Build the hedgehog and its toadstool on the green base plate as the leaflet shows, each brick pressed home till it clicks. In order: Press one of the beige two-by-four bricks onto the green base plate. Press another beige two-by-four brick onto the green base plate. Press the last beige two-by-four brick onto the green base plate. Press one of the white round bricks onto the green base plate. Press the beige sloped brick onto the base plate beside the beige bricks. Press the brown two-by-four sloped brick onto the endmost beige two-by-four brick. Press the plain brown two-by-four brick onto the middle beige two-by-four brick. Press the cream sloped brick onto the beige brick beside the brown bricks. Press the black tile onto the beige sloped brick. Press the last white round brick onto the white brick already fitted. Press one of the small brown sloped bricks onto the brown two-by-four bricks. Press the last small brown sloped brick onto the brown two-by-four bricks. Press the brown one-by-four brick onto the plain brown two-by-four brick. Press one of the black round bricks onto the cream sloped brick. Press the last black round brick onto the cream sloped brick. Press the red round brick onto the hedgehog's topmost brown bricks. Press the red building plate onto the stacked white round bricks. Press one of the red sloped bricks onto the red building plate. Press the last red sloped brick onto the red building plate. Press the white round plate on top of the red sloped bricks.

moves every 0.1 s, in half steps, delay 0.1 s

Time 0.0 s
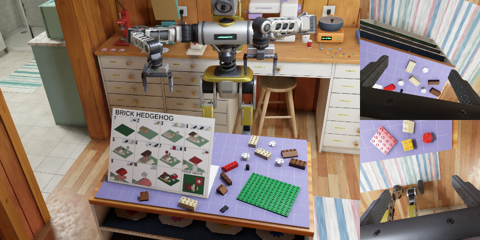C532 R454700636500600500402500518110e428655702 L568679619500600500598500482110e626641657

hold
R500494500 L500494500
R500480500e500482500 L500480500e500482500
R500464500e500464500 L500464500e500464500
R500454500e500456500 L500454500e500456500
R500452500e500456500 L500452500e499456502
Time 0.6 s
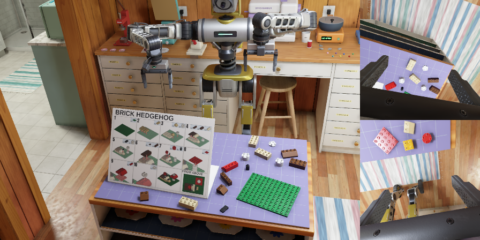C532 R454694636500600500402500518110e428651702 L568673619500600500598500482110e626637658

R500456500e500458500 L500456500e499458502
R500466500e500462500 L500466500e500462500
R500482500e499472502 L500482500e504472498
L500496500
hold
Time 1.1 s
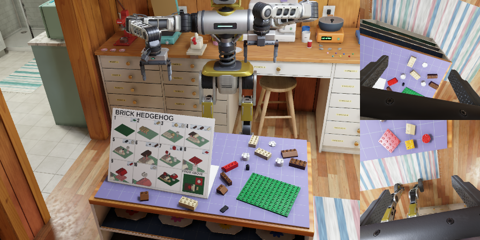C532 R454685636500600500402500518110e428640702 L568664619500600500598500482110e626627658

R500500500
hold
hold
hold
L498498499
L494496498499498502500
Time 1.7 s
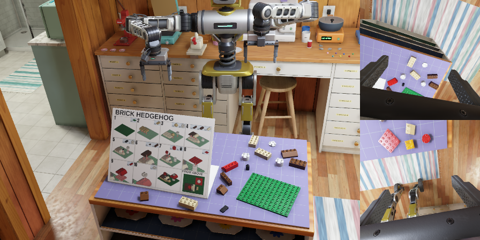C532 R454685636500600500402500518110e428640702 L568664619500600500598500482110e626626658

L493494496497496503500
L490494494497496503500e495506496
L487492491498494506500e492508493
L484490491498492506500e491504495
L482488490496492507500e492508493
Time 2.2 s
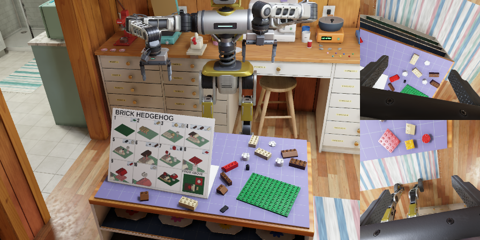C532 R454685636500600500402500518110e428640702 L565663617496600498599503486110e625627657

L478486489495490509500e491508492
L478486486496488510500e488508492
L475482486496488510500e487506494
L473482485497486513500e487510491
L470480482497484516500e485512490
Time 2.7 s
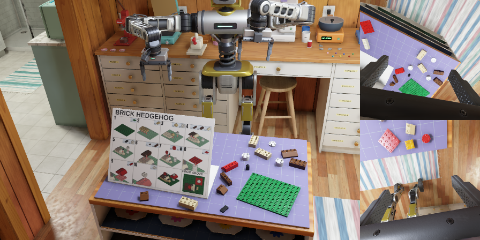C532 R454685636500600500402500518110e428640702 L559658613488599493599512496110e622629655

L470478482497484516500e484514488
L470478482498482517500e484516488
L469476481500478518500e482514490
L467476480501478520500e479516490
L467476480504478522500e479518490
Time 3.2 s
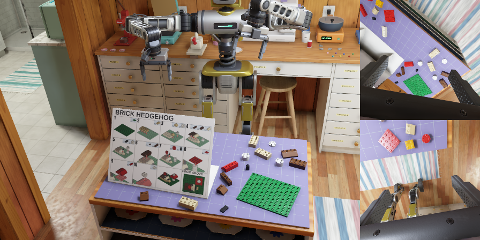C532 R454685636500600500402500518110e428640702 L550652608473596489595528514110e618633652

L470478479506476524500e482520490
L473478476509472523500e478522489
L474480475512472526500e478524489
L474484475516470527500e477526490
L475486473520468528500e474528491
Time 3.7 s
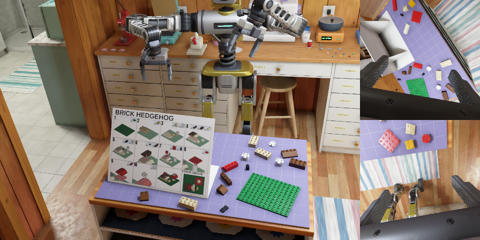C532 R454685636500600500402500518110e428640702 L543646602455588488579546540110e612638649

L478490470523468528500e471530491
L482496469526468528500e472532492
L485504468530466529500e477534493
L485512468536466529500e476534495
L487520470542466528500e473536495
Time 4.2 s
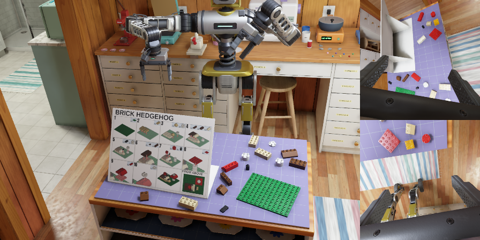C532 R454685636500600500402500518110e428640702 L537645594435576492548548573110e604647647

L485528471549464529500e473542498
L483538477559466533500e473546498
L475540492575470536500e469544499
L464528514588480539500
L460498537592492543500
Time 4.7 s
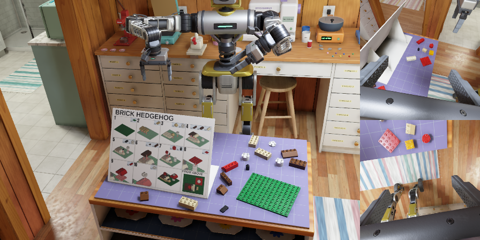C532 R454685636500600500402500518110e428640702 L532654589415552508511503599110e596658646

L468466549585506539500
L481442552572516536500e492508501
L494430550562520532500e500506500
L507428543558524531500e497504500
L516424540553528530500e494500500
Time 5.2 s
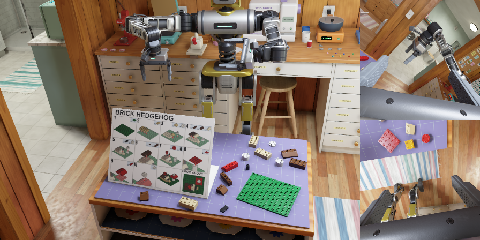C532 R454685636500600500402500518110e427640702 L526641602408503539531442576110e592663647

L525424535552532529500e494498500
L538426530550534528500e496502499
L547428522547538528500e493498502
L557430517546540529500e496500499
L565434511543542530500e494504500
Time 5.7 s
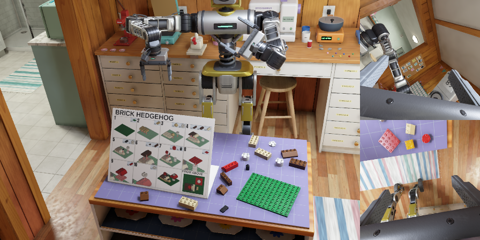C532 R454685636500600500402500518110e428640702 L536621610430456556566430527110e591663647

L574442503540544530500e496502499
L579452494538548530500e496498502
L587458488533548529500e493498499
L594466483529550531500e493500502
L596478478526550534500e496500499
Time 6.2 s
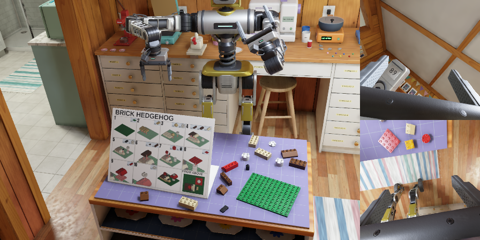C532 R454685636500600500402500518110e428640702 L558607609472422556582450471110e589664647

L597490473521550534500e495498503
L600502470517550536500e494500500
L601512469511548539500e495498503
L603524467509546542500e496502499
L605532467503542548500e493496502
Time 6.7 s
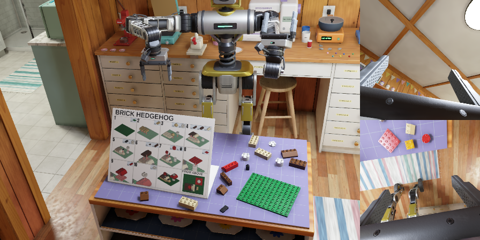C532 R454685636500600500402500518110e428640702 L585607601525413543569484429110e588663647

L614540469500536558500e494490500
L626546477497524577500e493478502
L623542493498508588500
L601532506504496583500
L577520512511492576500
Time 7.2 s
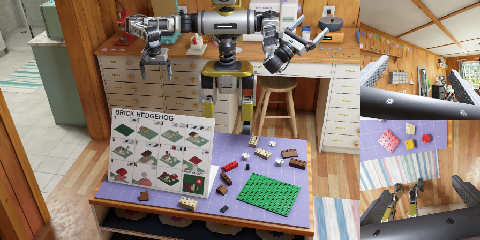C532 R454685636500600500402500518110e428640702 L617618596580451534549522415110e587659647

L563520513515494571500
L553522512516496567500e496468505
L546528511519498564500e492466503
L537532509519502561500e495468503
L529538506519506561500e499470502
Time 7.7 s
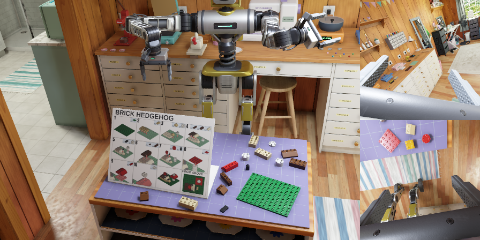C532 R454685636500600500402500518110e428640702 L633625599594504534525560424110e587649647

L520540504519510561500e497470503
L511542502517512560500e500470506
L503544500517516557500e499472504
L494546498517518557500e499474507
L485546495515522556500e496476505
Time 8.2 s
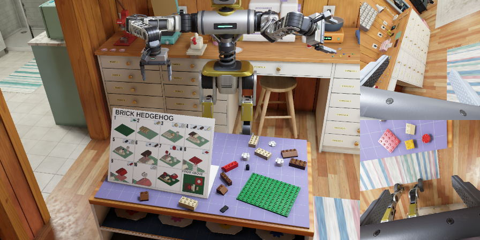C532 R454685636500600500402500518110e428640702 L636637600582550529478574436110e586642648

L480544496515524553500e495476506
L473544495514526551500e496478505
L466538494512526550500e498474506
L461536493513528549500e499474507
L456534493510530546500e496478505
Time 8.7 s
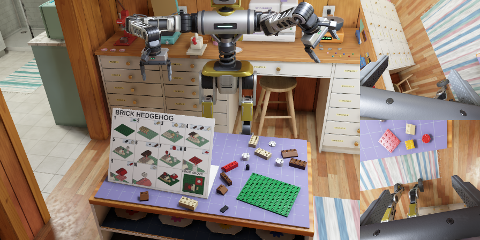C532 R454685636500600500402500518110e428640702 L629648598554581521431558457110e585635650

L451532495509530545500e495480506
L449526495507530543500e498480509
L450520496506530542500e499478510
L456516499503528539500e498480509
L467512501498524538500e498478509
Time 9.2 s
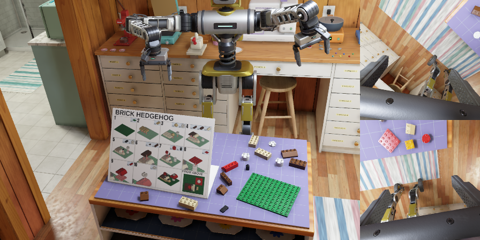C532 R454685636500600500402500518110e428640702 L616656597522596517404525485110e584629652

L492512503494516537500e504474511
L525510508491504529500e511474509
L555508513488492516500e513478509
L571508519491484508500e515482507
L576510526492480503500e515484505
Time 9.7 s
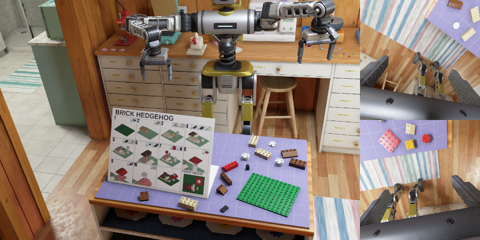C532 R454685636500600500402500518110e428640702 L618658599499600509400499491110e586623655

L577510530493478499500e513486506
L573510535494478498500e513488506
L571510538494480498500e512488505
L567512539497480497500e513490503
L560512541498480496500e513490503
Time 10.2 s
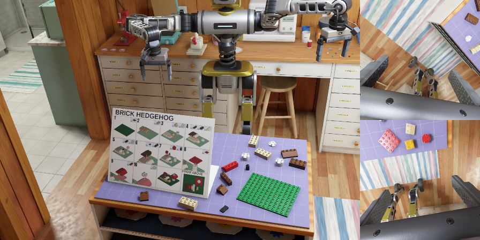C532 R454685636500600500402500518110e428640702 L641662608497600501405497470110e590619656

L552512540497482497500e510492504
L547512541498484499500e510492504
L542512540500486497500e510492504
L537512537500486497500e507494504
L531512535501488498500e507494504
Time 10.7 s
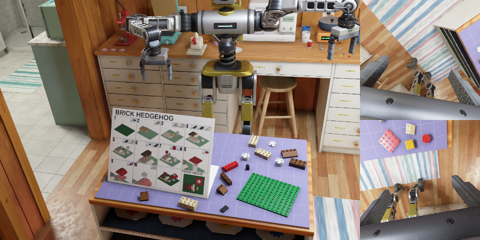C532 R454685636500600500402500518110e428640702 L654665620499600499410499455110e593616657

L526510534501490498500
L523510531500490500500
L520508526500492500500
L516508522501494498500
L511506518501494498500
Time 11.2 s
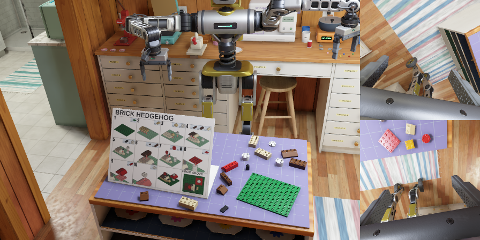C532 R454685636500600500402500518110e428640702 L661668628499600500415499447110e595615658

L508506515
L506504511500496500500
L503502505e502494504
L502500501
hold
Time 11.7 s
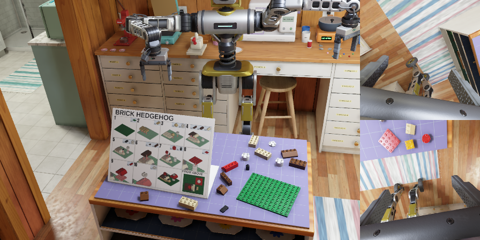C532 R454685636500600500402500518110e428640702 L663669631500600500417500444110e596615658

hold
hold
B505500498
B517500493
B530500487
B542499482
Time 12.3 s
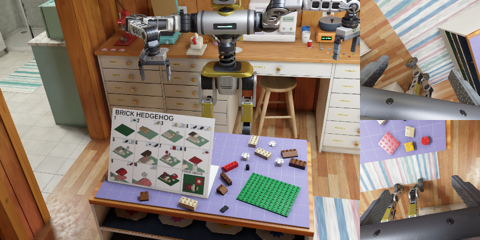C532 R452685633500600499402500520110e427640700 L661668625500600500416500446110e595614655

L498502496 B552499478
B558499476
R498502499 B561499474
B560498474
L498500499 B556498476
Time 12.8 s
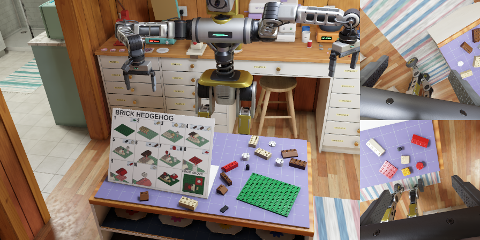C532 R437685614500600500404500527110e417640683 L645669590500600500412500452110e581614623

B549499479
B540500483
L503498505 B528500488
L503498505 B514500494
B503500497
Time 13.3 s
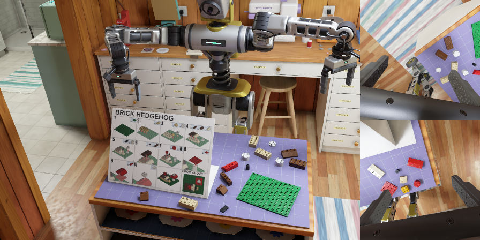C532 R422685597500600500406500535110e408640668 L627669557500600501409500459110e566615597

B499500494
B499500487
B500500479
L497500497 B501500472
B501500465
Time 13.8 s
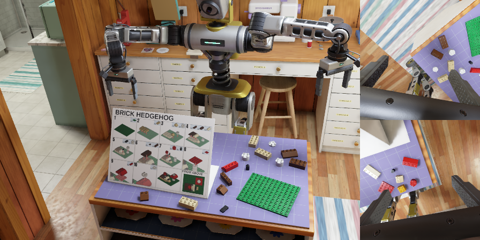C532 R419685602500600500408500538110e407640673 L622669554500600500407500463110e562614595

L498500499 B501500459
R499500502 B501500453
L497500500 B500500448
B500500442
B500500437
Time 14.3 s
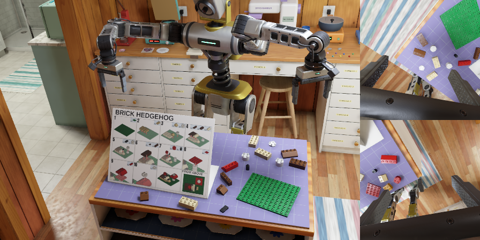C532 R405685625500600500416500555110e406640693 L595669539500600500402500481110e546615591

B501500433
B501500429
B500500426
R500500503 B500500423
L500498500 B500500420
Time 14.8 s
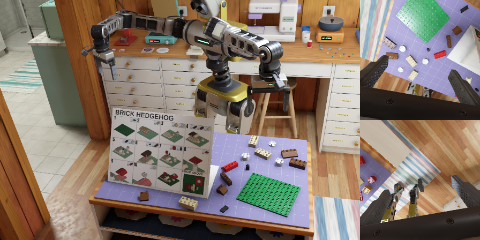C532 R392685661500600500434500575110e411640726 L553669527500600500400500508110e520615590

L498500499500502500500 B501500419
B501500418
B500500418
B500500418
L502498501 B500500418
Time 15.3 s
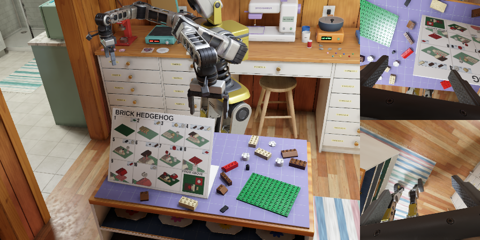C532 R391685705500600500461500592110e429640761 L501669528500600500408500539110e491615598

B501500420
B501500422
B500500425
B500500428
B500500432
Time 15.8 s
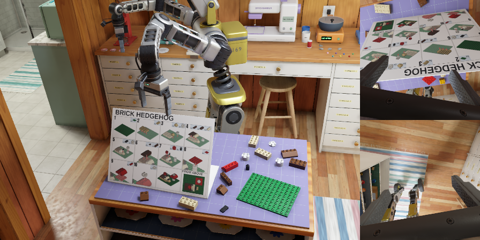C532 R402685746500600500490500599110e456640788 L455669544500600500424500565110e465615614

R498500499 B500500436
B500500441
B501500446
L501500498 B501500452
B500500458
